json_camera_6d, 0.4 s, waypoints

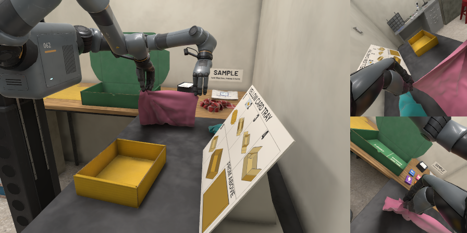R -136 -126 1039, -1 93 36, 20 -35 91, 0, tips 16 37 124, 24 50 124, 6 52 125, -13 47 121. L 95 -104 997, -1 93 36, 20 -35 92, 0, tips 14 -41 124, 24 -52 126, 6 -50 124, -13 -47 121. Base. Camera 444, 1 -93 -35
{"right": {"position": [-0.136, -0.126, 1.039], "rotation": [-0.979, -0.085, 0.187, 0.205, -0.351, 0.913], "gripper": 0.000, "thumb": [0.016, 0.037, 0.124], "index": [0.024, 0.050, 0.124], "middle": [0.006, 0.052, 0.125], "ring": [-0.013, 0.047, 0.121]}, "left": {"position": [0.095, -0.104, 0.997], "rotation": [-0.980, -0.082, 0.180, 0.198, -0.347, 0.917], "gripper": 0.000, "thumb": [0.014, -0.041, 0.124], "index": [0.024, -0.052, 0.126], "middle": [0.006, -0.050, 0.124], "ring": [-0.013, -0.047, 0.121]}, "base": [0.000, 0.000, 0.000]}

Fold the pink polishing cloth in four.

{"right": {"position": [-0.143, -0.093, 1.017], "rotation": [-0.979, -0.086, 0.186, 0.204, -0.350, 0.914], "gripper": 0.000, "thumb": [0.018, 0.056, 0.116], "index": [0.023, 0.040, 0.120], "middle": [0.006, 0.046, 0.122], "ring": [-0.012, 0.047, 0.121]}, "left": {"position": [0.090, -0.070, 0.975], "rotation": [-0.980, -0.080, 0.181, 0.197, -0.346, 0.917], "gripper": 0.000, "thumb": [0.018, -0.055, 0.119], "index": [0.023, -0.042, 0.122], "middle": [0.006, -0.048, 0.123], "ring": [-0.012, -0.047, 0.120]}, "base": [0.000, 0.000, 0.000]}
